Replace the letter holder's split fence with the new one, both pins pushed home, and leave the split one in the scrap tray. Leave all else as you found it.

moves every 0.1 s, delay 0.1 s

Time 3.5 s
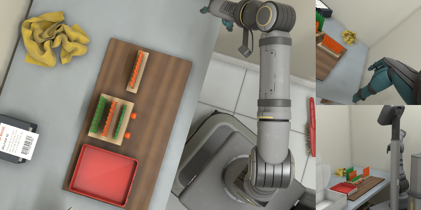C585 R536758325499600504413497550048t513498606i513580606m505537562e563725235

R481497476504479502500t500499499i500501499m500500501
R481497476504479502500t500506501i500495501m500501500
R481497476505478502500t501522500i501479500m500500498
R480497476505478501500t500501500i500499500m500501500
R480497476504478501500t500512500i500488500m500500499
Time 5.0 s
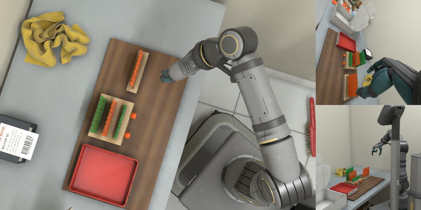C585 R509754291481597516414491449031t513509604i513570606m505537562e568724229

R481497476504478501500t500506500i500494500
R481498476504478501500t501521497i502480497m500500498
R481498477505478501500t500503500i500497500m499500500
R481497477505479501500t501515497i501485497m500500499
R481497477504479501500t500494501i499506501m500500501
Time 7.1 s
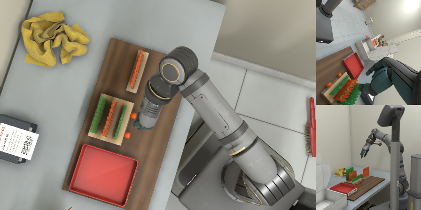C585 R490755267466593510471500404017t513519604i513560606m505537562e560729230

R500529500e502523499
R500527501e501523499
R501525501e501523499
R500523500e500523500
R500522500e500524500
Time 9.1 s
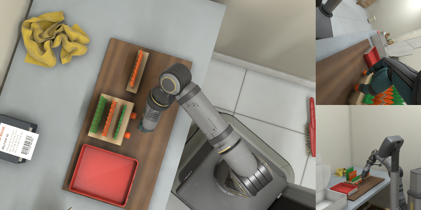C585 R490798267466593510471500404017t513519604i513560606m505537562e560772230

hold
hold
hold
R495508503500501500500
R489517505
R485522506
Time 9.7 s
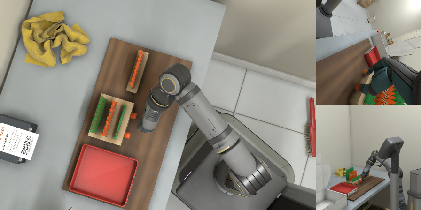C585 R489800267466593510471500404017t513519604i513560606m505537562e559772230

R485521506
R486516505
R489510504
R493505503
hold
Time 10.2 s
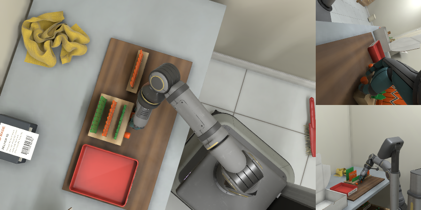C585 R483808269466593510471500404017t513519604i513560606m505537562e554773232

hold
Rt500502500i500495499
Rt500504500i500493499
Ri500494500
Rt500504500i500496500
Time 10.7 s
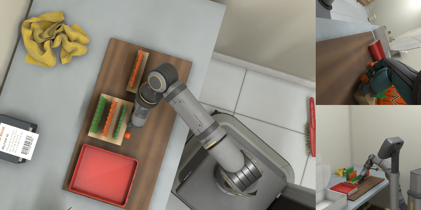C585 R483808270466593510471500404012t513521604i513556605m505537562e554773232

Rt500503500i501496500
Rt500503500i501495500
Rt500503500i501495500
Rt500501500i499500500
Rt500503499i500496498
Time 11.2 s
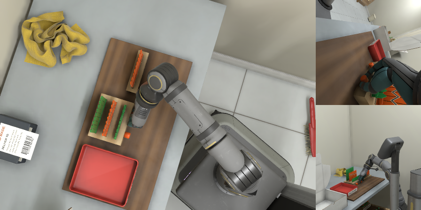C585 R483808270466593510471500404007t513524604i513551606m505537562e554773232

Rt500506498i501492497m500500497
hold
Rt500506499
Rm500500497
hold
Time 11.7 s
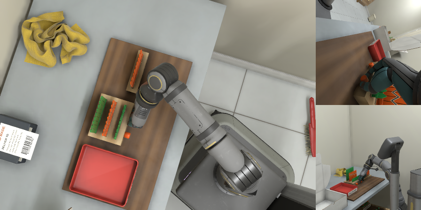C585 R483808270466593510471500404006t513525604i513551605m505537560e554773232

Rm500500497
hold
hold
Rm500500498
hold
R500499501
Rt500506498m500501498
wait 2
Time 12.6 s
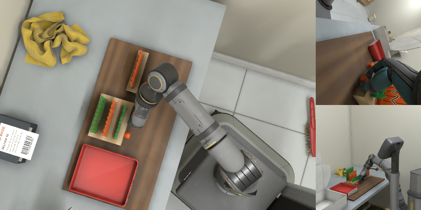C585 R483808270466593510471500404006t513525604i513551605m505537554e554773232

hold
R501500500
hold
R502500500
hold
R502499500
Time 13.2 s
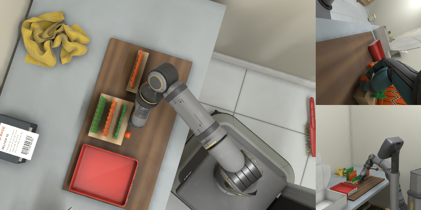C585 R483808270466593510471500404007t512525604i513550605m505538554e554773232

R502499500
hold
R502500500
R502500500
R502500500
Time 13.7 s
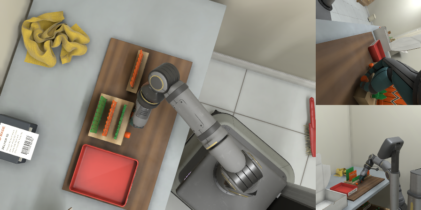C585 R484808269466593510471500404007t512525604i513550605m505538554e555773232

R502499500
R502499500
R502499500
R502500500
R502500500
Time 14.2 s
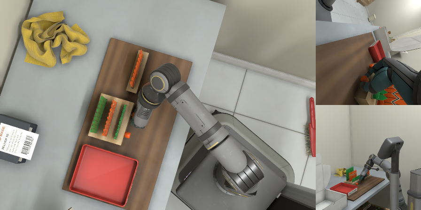C585 R484808269466593510471500404007t512525604i513550605m505538554e556773232

R502500500t502507498i501494498
R502500500
R502499500
R502499500
R502499500
